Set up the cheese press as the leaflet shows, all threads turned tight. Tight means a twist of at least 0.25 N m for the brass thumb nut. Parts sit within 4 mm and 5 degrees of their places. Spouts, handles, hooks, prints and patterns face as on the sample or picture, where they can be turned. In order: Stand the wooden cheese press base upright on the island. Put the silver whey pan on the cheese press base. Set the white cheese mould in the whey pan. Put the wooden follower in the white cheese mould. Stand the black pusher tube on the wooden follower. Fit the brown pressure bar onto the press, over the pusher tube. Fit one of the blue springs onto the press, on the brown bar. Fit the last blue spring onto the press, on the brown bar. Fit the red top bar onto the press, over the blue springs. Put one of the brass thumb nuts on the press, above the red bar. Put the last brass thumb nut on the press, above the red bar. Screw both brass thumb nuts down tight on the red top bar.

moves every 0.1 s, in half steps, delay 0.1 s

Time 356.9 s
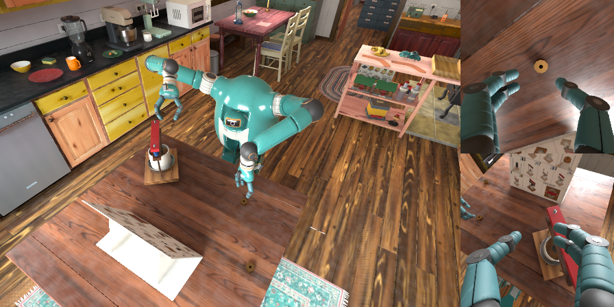C542 R436666489500571429400499500050t500466645i512533646m488533646e397647590 L525723433500600500545500411057t500538646i512464646m488464647e587635464

L501510496t500496500i500504500m500504500
L503524495t500495499i500503500
L506540491t500484496i500512498m500512498
L507550487t500496500i500503500m500503500
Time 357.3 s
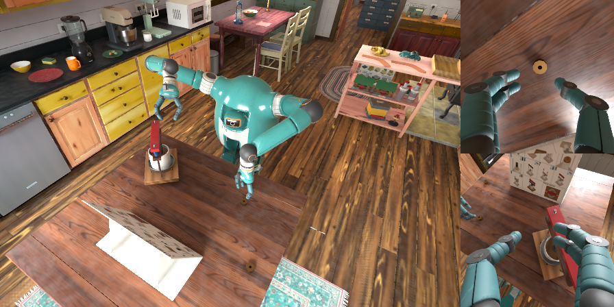C542 R436666489500571429400499500050t500466645i512533646m488533646e397647590 L525726432500600500545500411052t500535646i512466646m488466647e586636463

L506552491t500487497i500511498m500511498
L503550497t500506502i500497501m500497501
L500542498
L500536498m500494501
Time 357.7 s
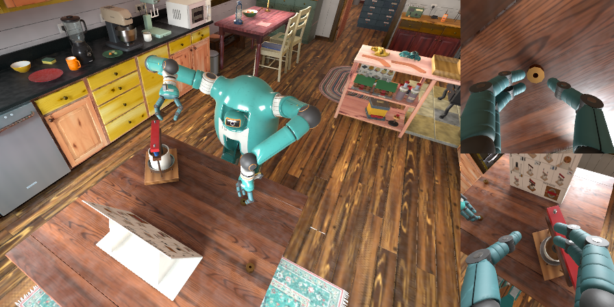C542 R436666488500571429400499500050t500466645i512533646m488533646e397647590 L527737431501600500545500411033t500524644i512474645m488475646e584641461

L500528500
L500522502
L500512500
hold
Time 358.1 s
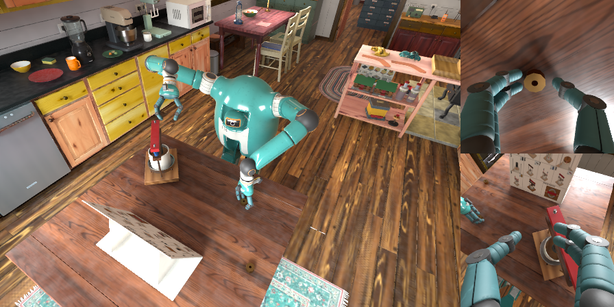C542 R436666489500571429400499500050t500466645i512533646m488533646e397647590 L527743430500600500545500411046t500532646i512469646m488469646e583644459

hold
hold
L501500502
L501496504
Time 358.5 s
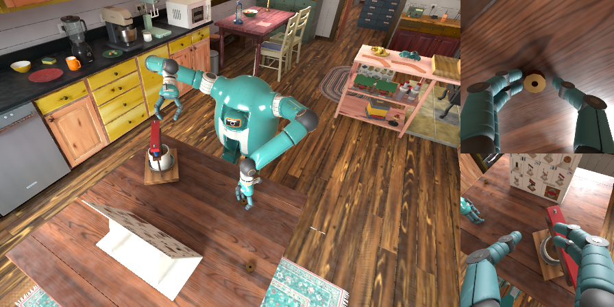C542 R436666489500571429400500500050t500466645i512533646m488533646e397647590 L527743431500600500545500411046t500532646i512469646m488469646e583644459

hold
L500496500
hold
hold
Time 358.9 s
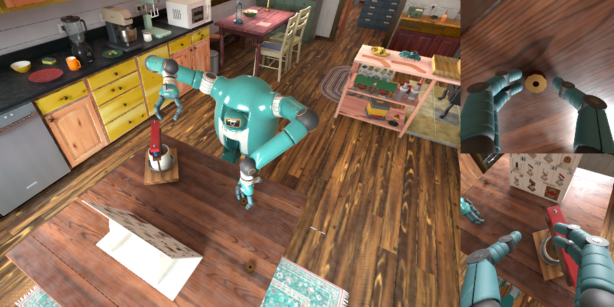C542 R436666489500571429400499500050t500466645i512533646m488533646e397647590 L527742431500600500545500411047t500533646i512469646m488469646e583644459

Lt500495500i500504500m500504500
Li500505500m500505500
Lt500495500
Lt500494500i500505500m500505500
Lt500494500i500505500m500505500
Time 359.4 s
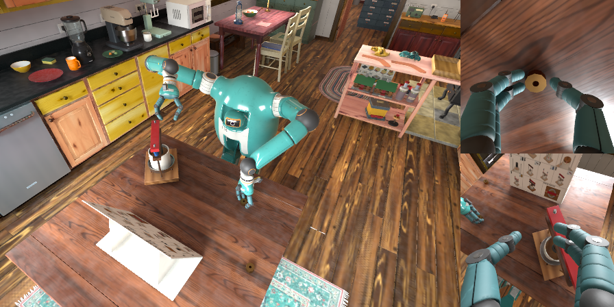C542 R436666489500571429400499500050t500466645i512533646m488533646e397647590 L527742431500600500545500411037t500528646i512473646m488473646e583644459

Lt500494500i500505500m500505500
Lt500494500i500505500m500505500
Lt500494500i500505500m500505500
Lt500498499i500501500m500501500
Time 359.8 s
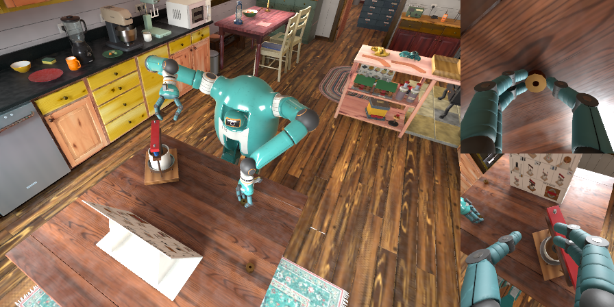C542 R436666489500571429400499500050t500466645i512533646m488533646e397647590 L527742431500600500545500411026t500522646i512478647m488478647e583644459

Lt500486495i500510497m500510497
Lt500474487i500519492m500520492
Lt500466481i500526488m500527488
Lt500468482
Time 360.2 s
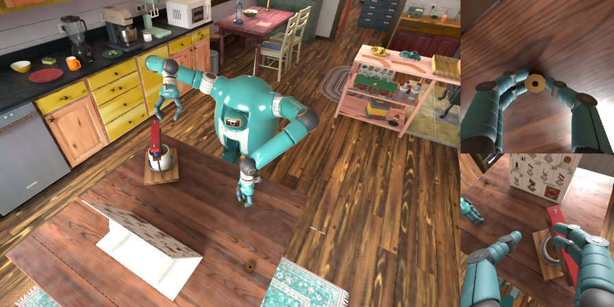C542 R436666488500571429400500500050t500466645i512533646m488533646e397647590 L527742431500600500545500411023t500519645i512479646m488479646e583644459

Li500526489m500528488
hold
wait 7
R489502504503496503500t500496500i500503500m500503500 L500486500
R476504507506490508500 L500470500
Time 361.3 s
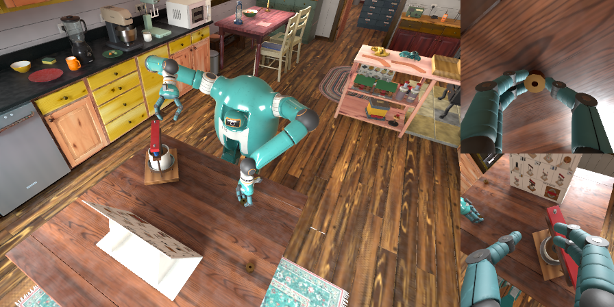C542 R436666489500571429400499500050t500466645i512533646m488533646e397647590 L527742431500600500545500411022t500518644i512479646m488479646e583644459

R456508514509482516500 L500452500
R438514518513476524500 L500444502
R420518525518468527500 L500450502e507476512
R410522526522462530500 L500466500e504482509
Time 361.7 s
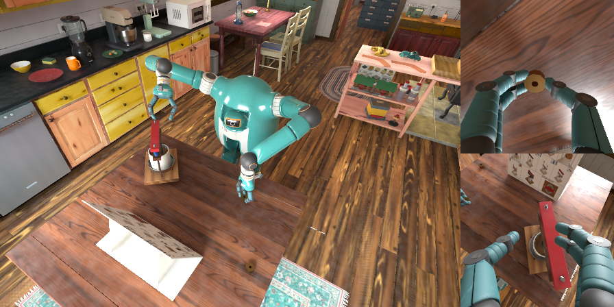C542 R427668491500576434402489487056t500463645i512536646m488536646e397649594 L527733431500600500545500411022t500518644i512479646m488479646e586640461

R405526527523458532500 L499484498e501492504
R403528529523456532500 Le500496502
R405530527524456528500 L500500500
R405534527525454526500
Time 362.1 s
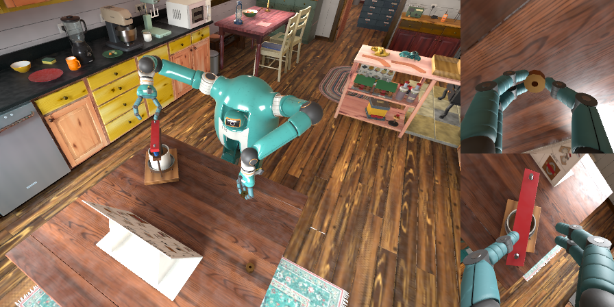C542 R407673498501586448415473455056t500463645i512536646m488536646e396651597 L526728431500600500545500411022t500518644i512479646m488479646e586637463

R407534528523452524500
R407536528523450524500
R410538526524450522500
R410542526525450518500e499508471
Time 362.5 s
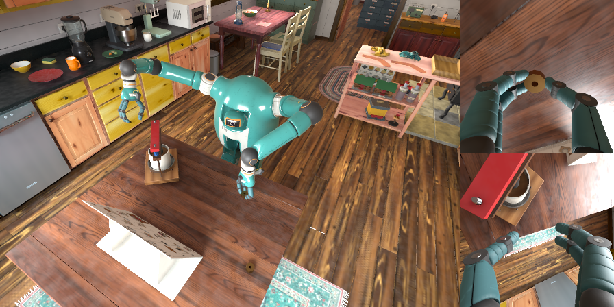C542 R386681504501593464442471424056t500463645i512536646m488536646e395654594 L527728431500600500545500411022t500518644i512479646m488479646e586637463

R410544526523450516500e499506467
R410542526522448513500
R412544527524448512500
R414546525522450509500
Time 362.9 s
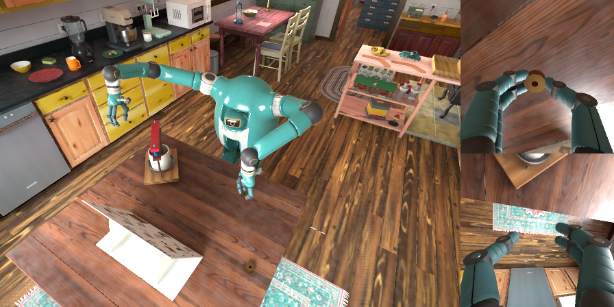C542 R366690511501598481479482404056t500463645i512536646m488536646e395656587 L527729431500600500545500411022t500518644i512479646m488479646e586637463

R426542520519456506500
R439536517517462506500
R456524512513472505500
R473514508508482502500 Lt500470484m500528487
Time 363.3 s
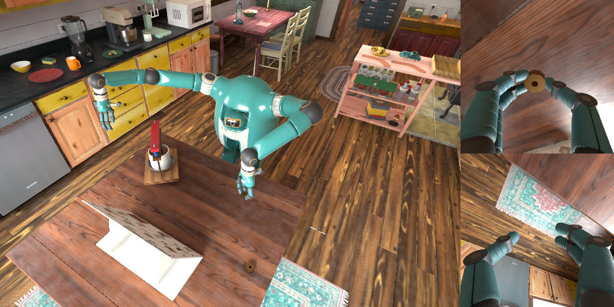C542 R350700516501600496512496401056t500463645i512536646m488536646e396659574 L527729431500600500545500411022t500518644i512479646m488479646e586637463

R489506504
R496502501501498502500
hold
hold
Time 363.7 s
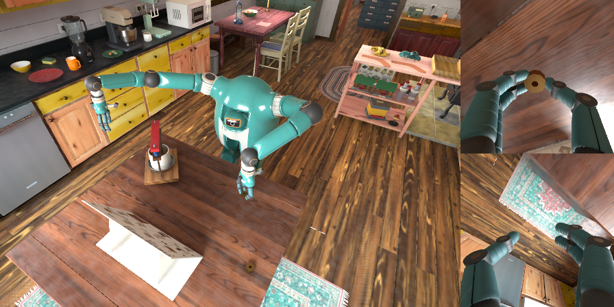C542 R346701517500600500520500402056t500463645i512536646m488536646e397660569 L527729431500600500545500411022t500518645i512479646m488479646e586637463

hold
B500503503
B501507508
B502513514
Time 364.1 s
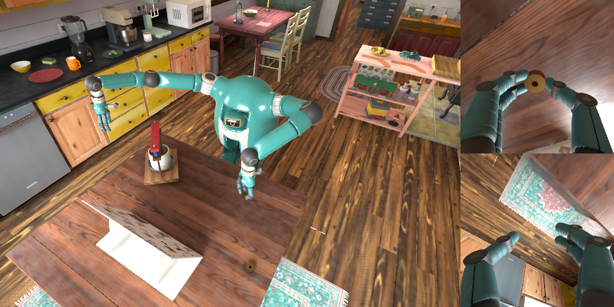C542 R346702516500600500521500402056t500463645i512536646m488536646e398660569 L527728431501600500545500411022t500518645i512479646m488479646e587637463

B503518519
B503523524
B503527529
B503531533
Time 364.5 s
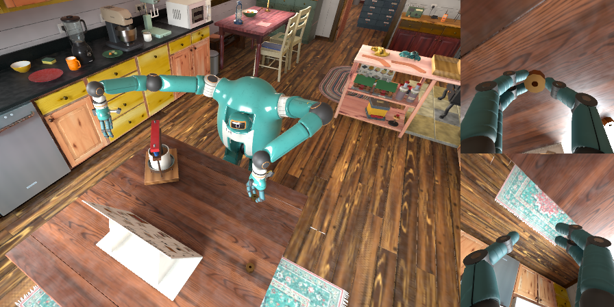C542 R356702502500600500526500403056t500463645i512536646m488536646e404660557 L541729426501600500550500413022t500518645i512479646m488479646e598637461

B504533535
B504535537
B504536538
B504536538
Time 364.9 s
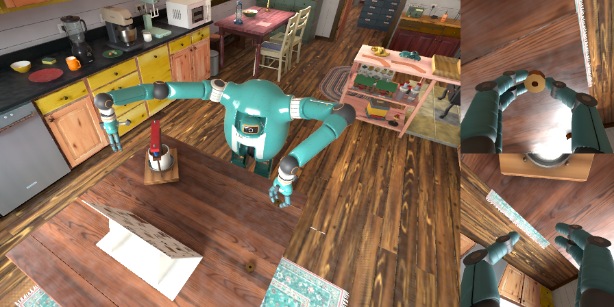C542 R376701475500600500536500407056t500463645i512536646m488536646e418660535 L568729420500600500559500419022t500518645i512479646m488479646e621637461

L500498502 B504535538
B504534536
B504532534
B503529531
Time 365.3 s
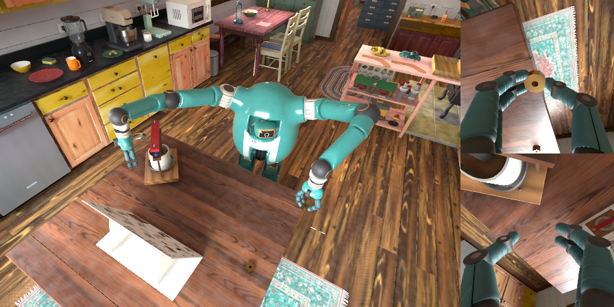C542 R401701449500600500547500412056t500463645i512536646m488536646e435660514 L598729417500600500568500427022t500518645i512479646m488479646e646637464

B503525528
B503521523
B502516517
B501511512
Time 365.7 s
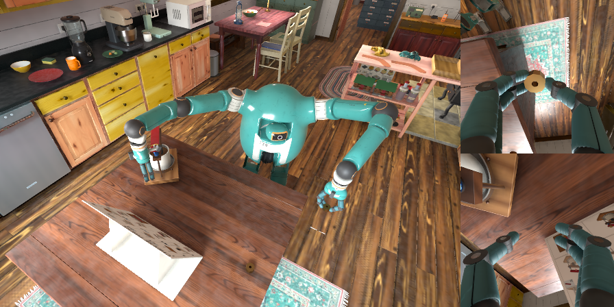C542 R422701431499600500555500416056t500463645i512536646m488536646e451660497 L621729417500600500574500433022t500518645i512479646m488479646e666637468

B501506507
B501503504
B503505506
B507511513
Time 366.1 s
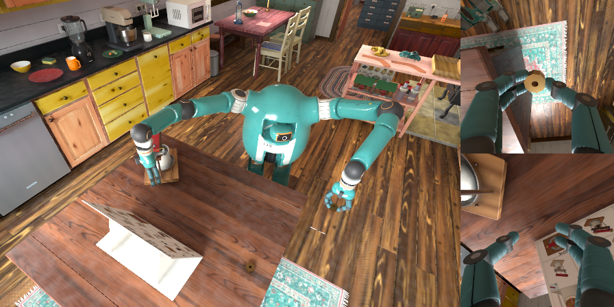C542 R427701427500600500556500417056t500463645i512536646m488536646e455660494 L626728417500600500576500435022t500518645i512479646m488479646e670637469

B510518521
B513523527
B515527533
B517531537
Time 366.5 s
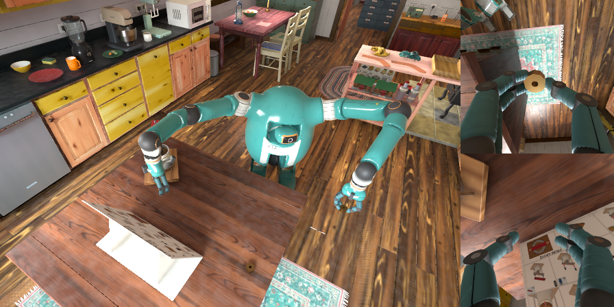C542 R440702414500600500561500421056t500463645i512536646m488536646e463660484 L639729415500600500579500439022t500518645i512479646m488479646e679637470

B518534540
B519536542
B520536543
B520536543
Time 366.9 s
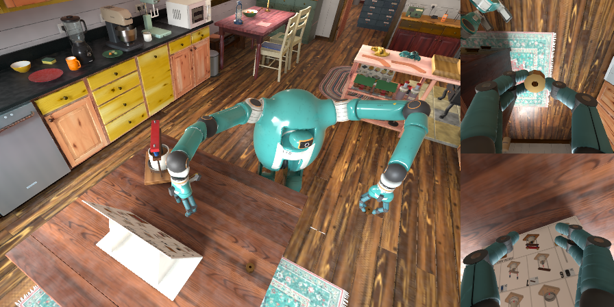C542 R470702390500600500570500429056t500463645i512536646m488536646e485660461 L668729415500600500586500449022t500518645i512479646m488479646e701637474

B518534541
B517532538
B515528534
B513523529
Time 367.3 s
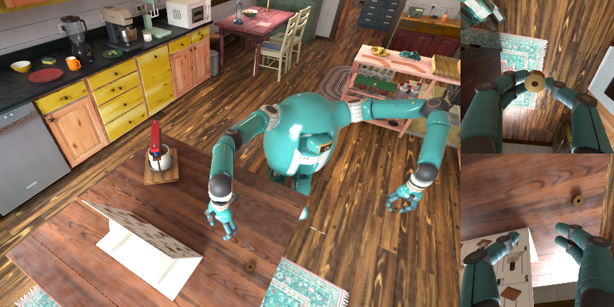C542 R505701368500600500579500438056t500463645i512536646m488536646e510660441 L698729418500600500592500460022t500518645i512479646m488479646e724637481

B511519523
B508514516
B504508510
hold
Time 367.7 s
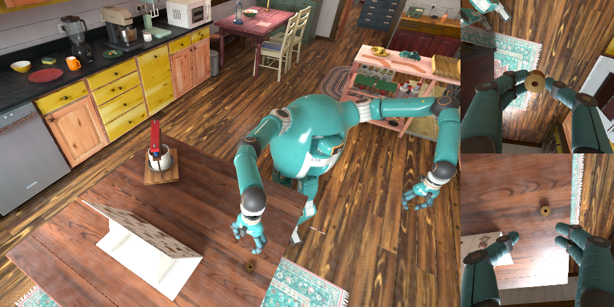C542 R526701357499600500583501444056t500463645i512536646m488536646e526660431 L715729421500600500594500467022t500518645i512479646m488479646e736637486

Lt500470485i500527488m500529487
hold
hold
hold
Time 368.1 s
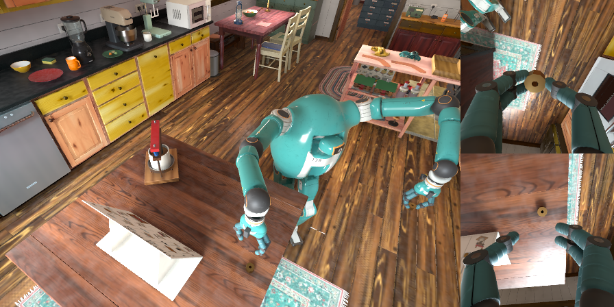C542 R527701357500600500583500444056t500463645i512536646m488536646e527660430 L716728422500600500595500468022t500519645i512480646m488479646e737637487

hold
hold
hold
hold
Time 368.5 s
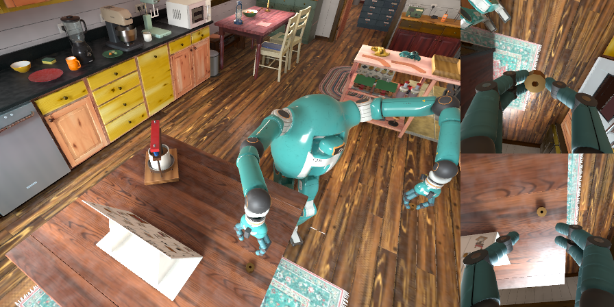C542 R528701357500600500583500445056t500463645i512536646m488536646e527660430 L716728422500600500595500468022t500519645i512480646m488479646e737637487

hold
R500512500
R500526500
R500546500
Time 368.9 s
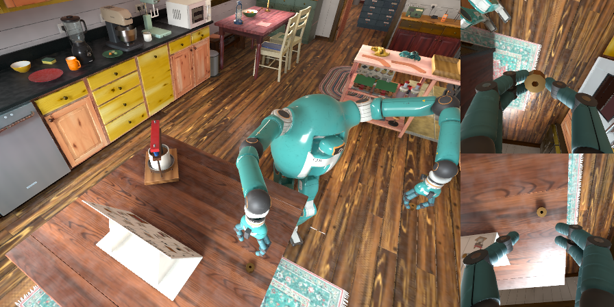C542 R528703357500600500583500445056t500463645i512536646m488536646e527660430 L717729422500600500595500468022t500519645i512480646m488479646e737637487

R502564499
R502572499
R502566500500498500500
R500548500
